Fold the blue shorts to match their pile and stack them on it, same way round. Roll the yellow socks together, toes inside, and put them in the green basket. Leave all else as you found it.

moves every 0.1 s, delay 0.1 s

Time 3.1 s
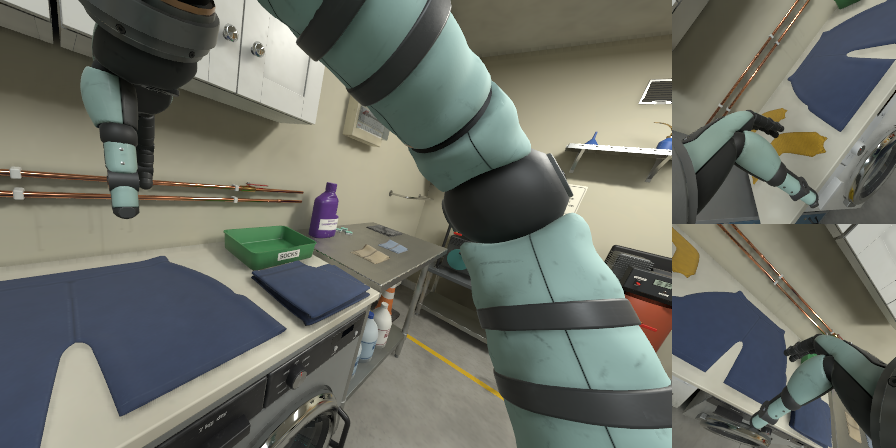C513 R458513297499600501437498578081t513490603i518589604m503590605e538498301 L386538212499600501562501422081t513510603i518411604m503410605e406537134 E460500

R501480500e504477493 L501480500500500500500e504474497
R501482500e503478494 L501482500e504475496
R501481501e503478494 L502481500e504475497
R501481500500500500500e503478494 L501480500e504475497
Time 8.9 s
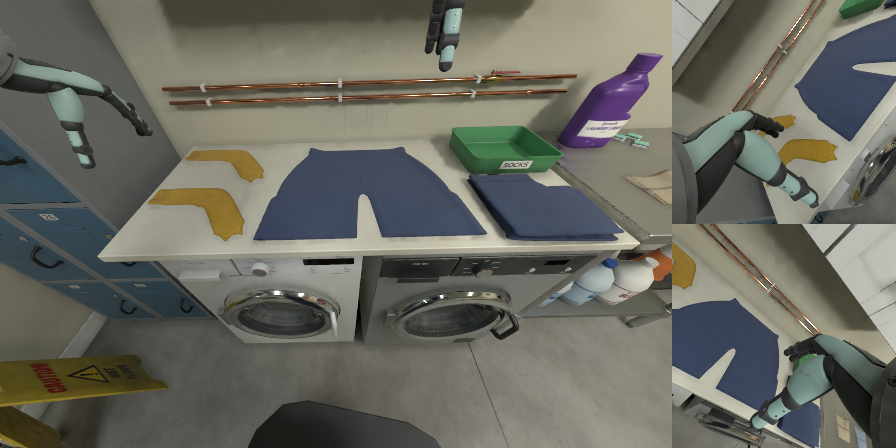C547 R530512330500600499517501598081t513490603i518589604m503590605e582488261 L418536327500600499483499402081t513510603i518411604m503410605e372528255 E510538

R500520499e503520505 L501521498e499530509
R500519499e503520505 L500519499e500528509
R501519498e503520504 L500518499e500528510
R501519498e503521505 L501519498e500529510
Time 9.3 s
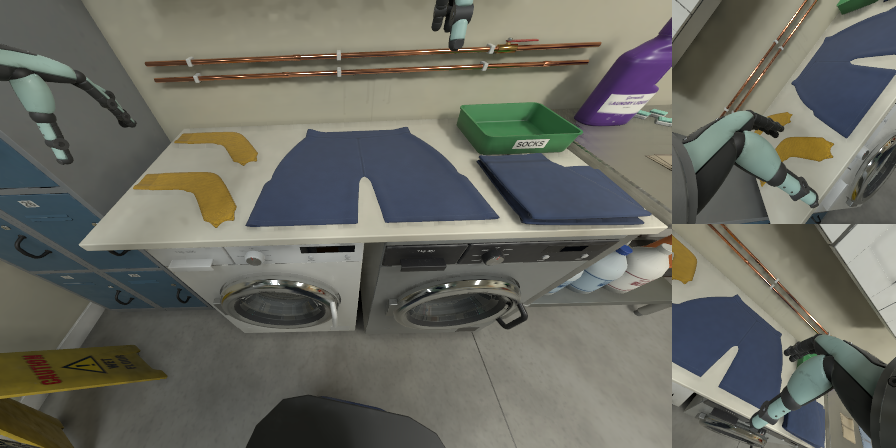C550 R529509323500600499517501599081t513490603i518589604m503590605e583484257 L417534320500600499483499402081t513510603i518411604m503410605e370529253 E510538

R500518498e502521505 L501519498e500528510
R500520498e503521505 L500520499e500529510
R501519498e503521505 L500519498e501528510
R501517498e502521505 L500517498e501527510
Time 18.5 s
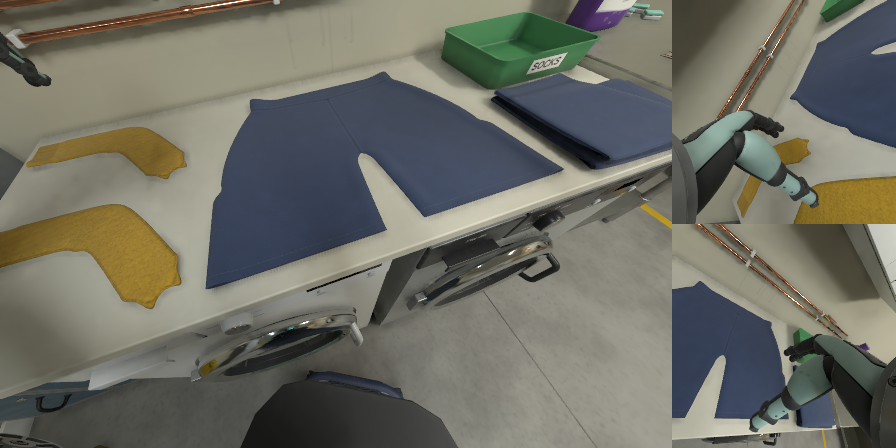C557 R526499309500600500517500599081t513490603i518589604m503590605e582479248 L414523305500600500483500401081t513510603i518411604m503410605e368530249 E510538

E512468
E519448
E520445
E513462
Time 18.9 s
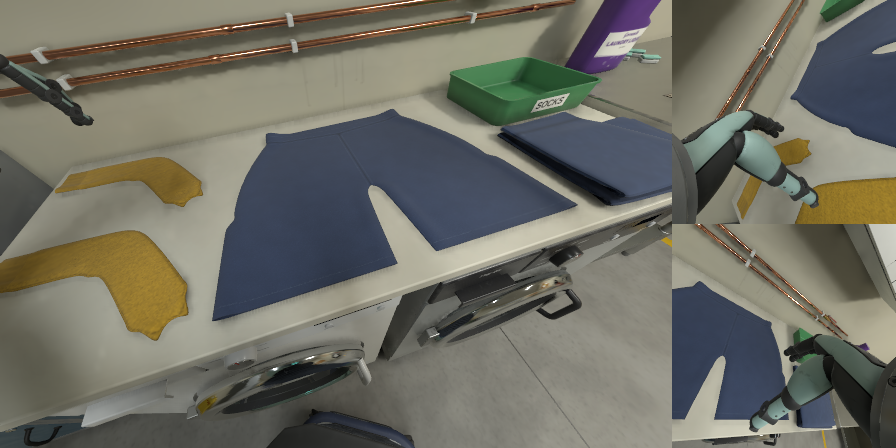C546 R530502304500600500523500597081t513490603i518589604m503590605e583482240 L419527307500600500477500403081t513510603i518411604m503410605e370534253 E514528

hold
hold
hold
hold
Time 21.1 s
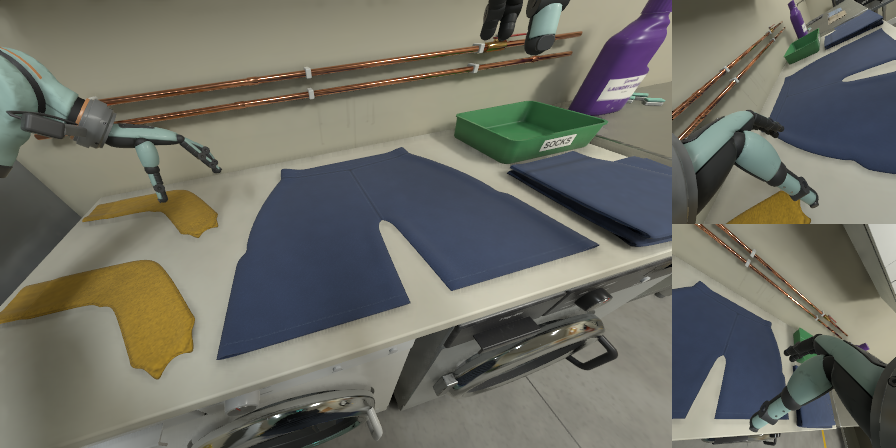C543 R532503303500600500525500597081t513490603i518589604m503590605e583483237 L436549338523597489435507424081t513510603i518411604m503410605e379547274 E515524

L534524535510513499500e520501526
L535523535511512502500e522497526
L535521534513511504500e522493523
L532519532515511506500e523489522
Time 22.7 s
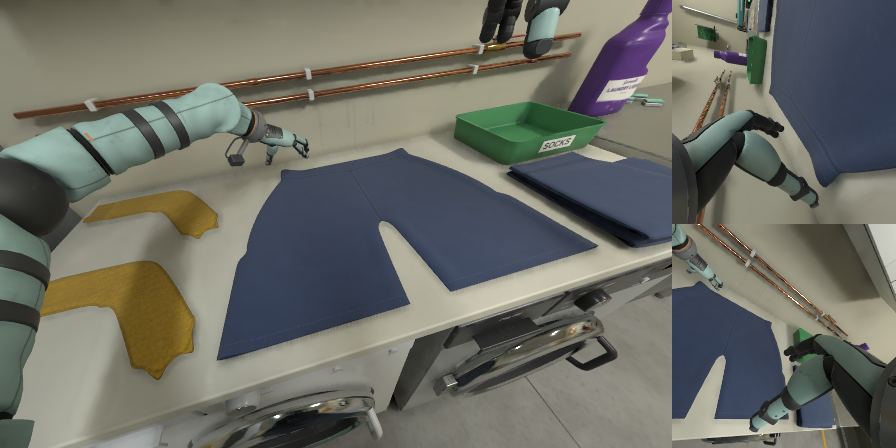C542 R532504303500600500525500597081t513490603i518589604m503590605e583484237 L463563388486583554403501474081t513510603i518411604m503410605e409526297 E515524

Le501501501
hold
hold
hold
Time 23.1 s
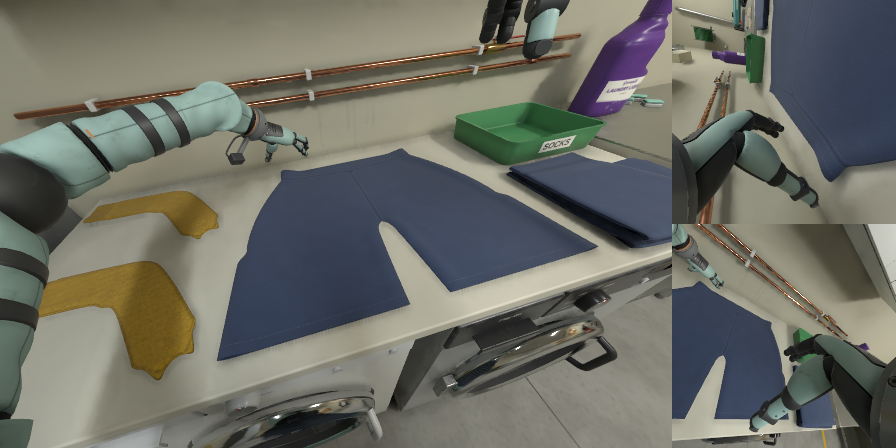C543 R532504303500600500525500597081t513490603i518589604m503590605e583484237 L462562388485582555403500474081t513510603i518411604m503410605e409526297 E515524

hold
hold
L501500498
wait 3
R499501499500500501500
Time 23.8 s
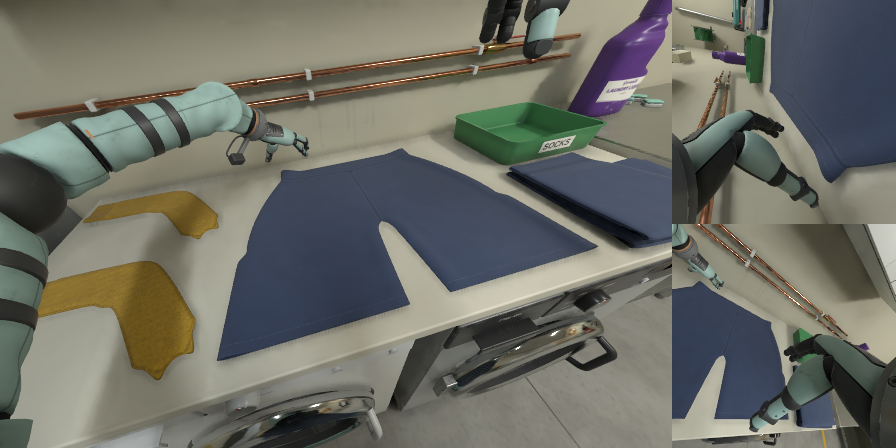C543 R532504303500600500525500597081t513490603i518589604m503590605e583484237 L462562388485582555403500474081t513510603i518411604m503410605e409526297 E515524

R495504498499499502500
R489508498497498505500e498501504
R482511497495498508500e497501505
R475514495493498512500e497503508
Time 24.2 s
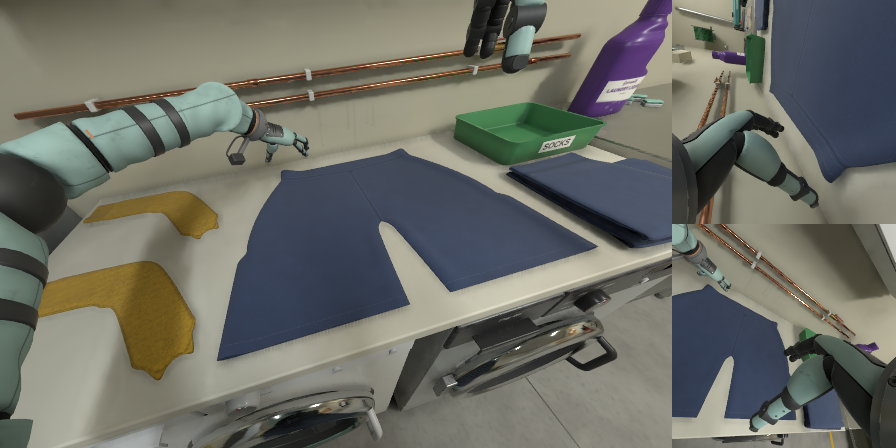C542 R527507302493600495522506597081t513490603i518589604m503590605e582484239 L463563388485582555403500474081t513510603i518411604m503410605e409526297 E515524

R469517492491497515500e498505510
R464519490489498518500e497507512
R459519487486499522500e497508513
R454518483482500525500e496509515
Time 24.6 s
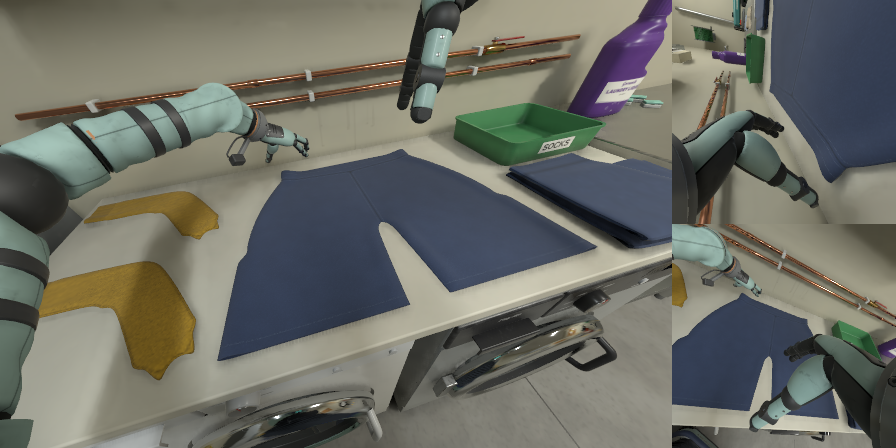C543 R510515298467592478515528595081t513490603i518589604m503590605e581487243 L463563388485582555403500474081t513510603i518411604m503410605e409526297 E515524

R450514479478502527500e496511517
R447510476473506530500e496513519
R447503475468509531500e496514518
R449495476463512532500e496516519
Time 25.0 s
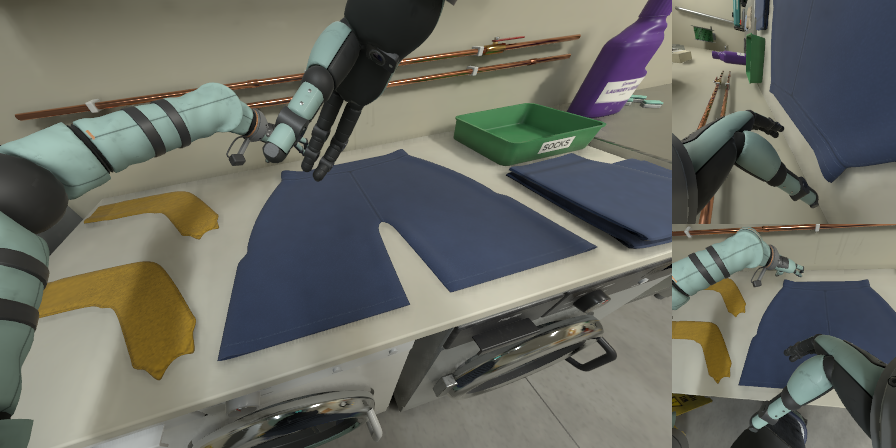C542 R485518287431555453501566575081t513490603i518589604m503590605e578491251 L463563388485582555403500474081t513510603i518411604m503410605e409526297 E515524

R452489480458515531500e496519521
R456483487452518530500e496520521
R462481496446521527500e496522521
R469482507441522524500e495523520
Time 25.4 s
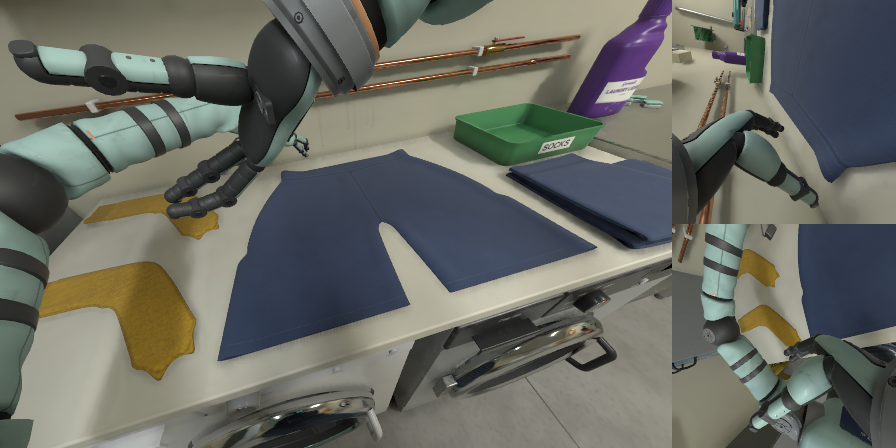C542 R465509282409484463477596516081t513490603i518589604m503590605e576499260 L463563388485582555403500474081t513510603i518411604m503410605e409526297 E515524

R475487518437523520500e494525520
R480496526433523516500e495526519
R485508531431523513500e495525517
R489520534431523509500
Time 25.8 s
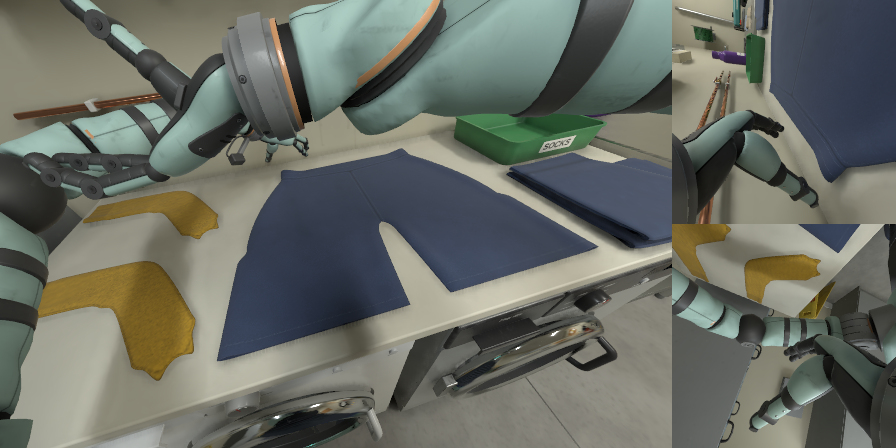C543 R455506295416456532446562443081t513490603i518589604m503590605e573509267 L463563388485582555403500474081t513510603i518411604m503410605e409526297 E515524

R492531534433522505500
R494540531437522501500
R497546524442522497500e489515509
R499549515447522493500e487513508
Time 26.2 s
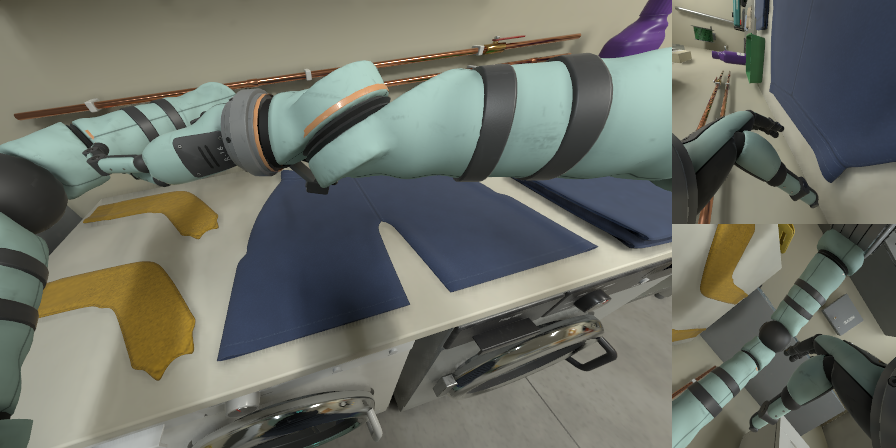C543 R453527312440520578420492441081t513490603i518589604m503590605e568518272 L463563388485582555403500474081t513510603i518411604m503410605e409526297 E515524

R501550505452519489500e486509506
R503547495457516487500e485507505
R504543486461513485500e486506504
R505538479464510485500e486504503
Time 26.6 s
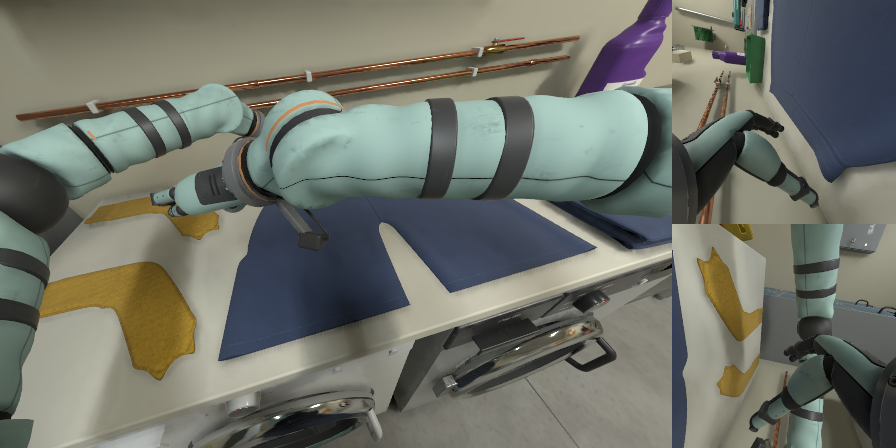C542 R455547310464570562407480469081t513490603i518589604m503590605e562522275 L463563388485582555403500474081t513510603i518411604m503410605e409526297 E515524

R506532473468507485500e487505503
R507526470471504485500e488506503
R507520470475502487500e491505502
R506513472479501489500e491502501
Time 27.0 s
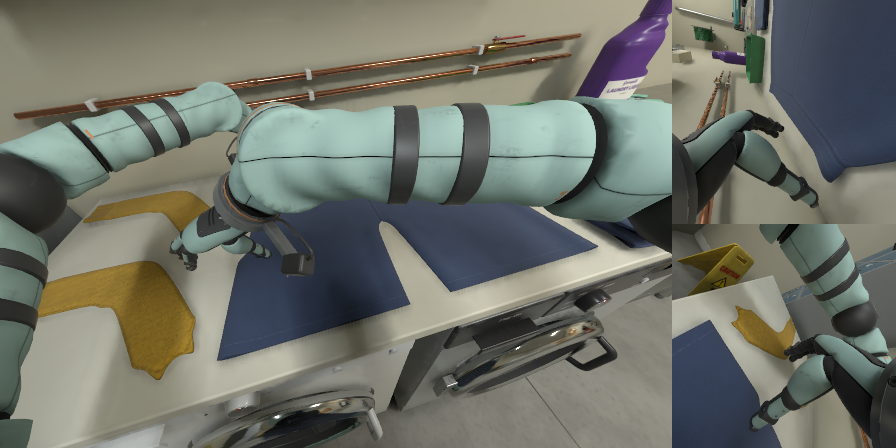C543 R458560296486596525402490483081t513490603i518589604m503590605e558523276 L462563388485582555403500474081t513510603i518411604m503410605e409526297 E515524

R506509475482500490500e492503501
R505507479486499492500e492505502
R504504484489499494500
R503503489493499496500
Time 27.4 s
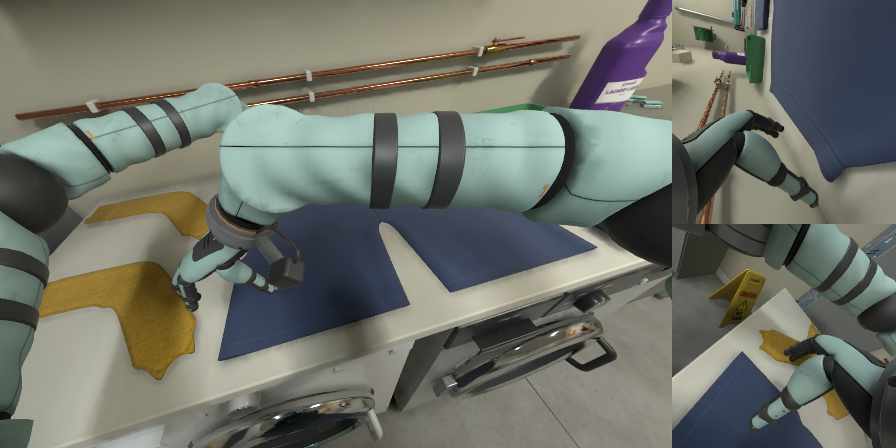C542 R461563287498600503401499483081t513490603i518589604m503590605e555524276 L463563388485582555403500474081t513510603i518411604m503410605e409526297 E515524

R502501494497500498500
L500499498
hold
hold
R501501499t500501500i500499500m500499500 L500502499t500499500i500501500m500501500
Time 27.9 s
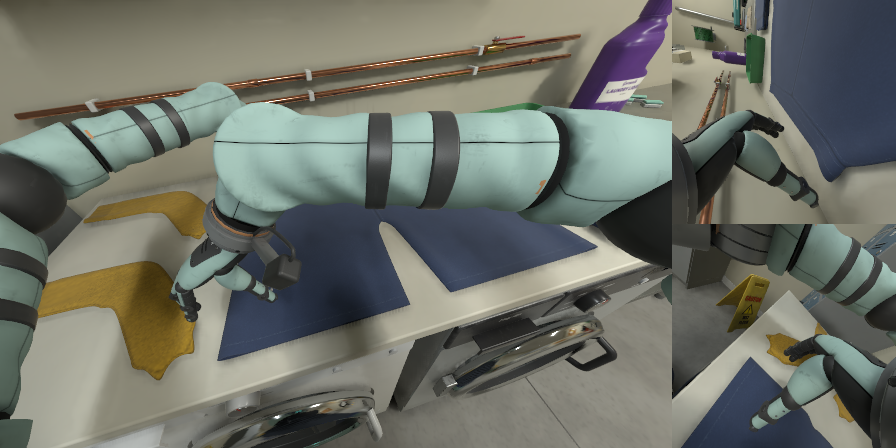C542 R461564285500600500401500483081t513490603i518589604m503590605e554524276 L462563388485582555403500474081t513510603i518411604m503410605e409526297 E515524

R501503499t500502501i500498501m500497500 L500504499t500494501i500504501m500502500
R500506499t500505501i500497501 L500505500500500499500t500498501i500502501
R500507498i500496501 L499507500t500491502i500506502m500503500
R501508499t500505501 L499508500501500499500t500480503i500513503m500507501
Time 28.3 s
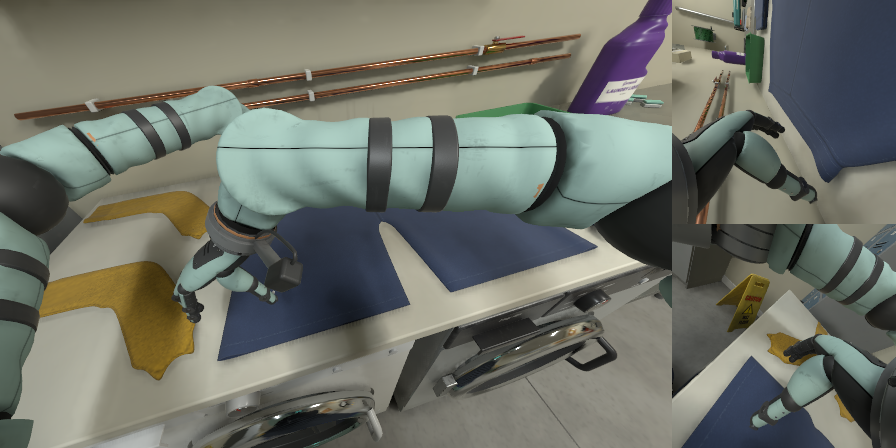C542 R461566285500600500401500483081t513493604i518587605m503587605e554525276 L462565388486582555403501474081t513507604i518413605m503412605e408528297 E515524

R501508499t500512502i500492502m500497501 L499509500501500498500t500495500i500505500m500505500
R501508498t500502500i500497500m500495500 L499509500i500500499m500505500
R501508499t500503500i500497500 L499508500501500499500t500505498i500497498m500504499
R501508499m500496500 L499509500t500501499i500501499m500505500
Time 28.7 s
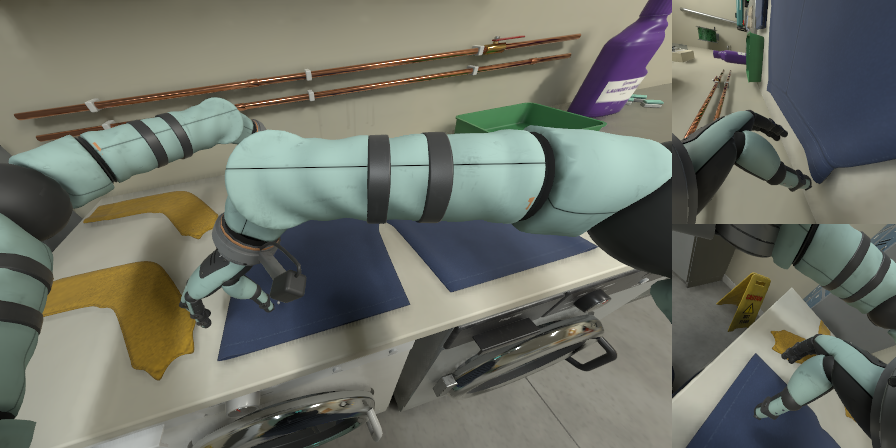C543 R461569285500600500401500483069t513500605i518580606m503584606e555527277 L461569389488582556403503474067t513499605i518420606m504418605e407530297 E515524

R501508498500499500500t500502499i500498499m500495500 L498509500500500499500t500496500i500504500m500505500
R501508499m500495500 L499509500i500504500m500505500
R500508499t500503500i500497500m500495500 L499509500501500499500t500495500i500505500m500505500
R500508499t500503500i500499500m500499500 L499508500501500498500m500505500
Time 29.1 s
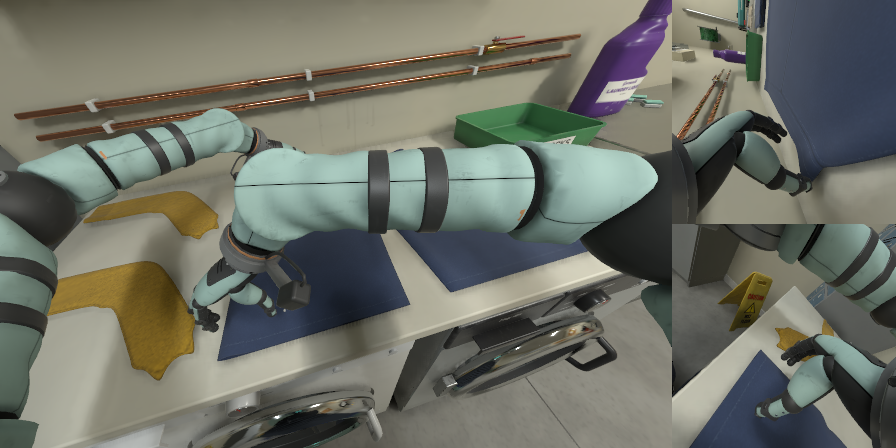C543 R461573285500600500402500483064t513501604i518578605m504578605e555530278 L461573390489582556403505474060t513497605i518423606m504424605e407532298 E515524

R501508499t500513500i500492500m500496499 L499508499t500496500i500504500m500505500
R501506498t500502500i500499500m500498500 L499506499i500502500m500501500
R501504499t500505500i500497500m500497500 L500504499t500485499i500510500m500505500
Rt500496500 L500502499t500498500i500501500m500501500
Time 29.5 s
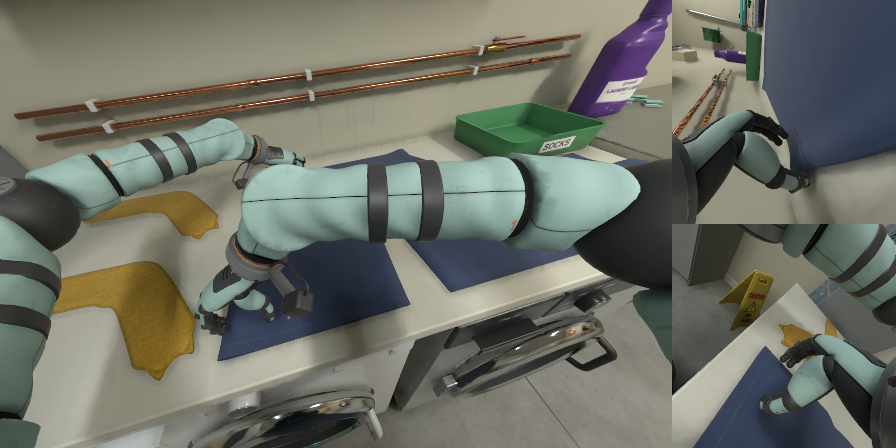C543 R461576285500600500402500482054t513508605i518574606m504575605e555531278 L460576390490582557404506474052t513493605i518428605m504428605e406534298 E515524

Ri500499500 Lt501486498i500510499m500506499
Lt500506500i500497500m500499500
hold
hold
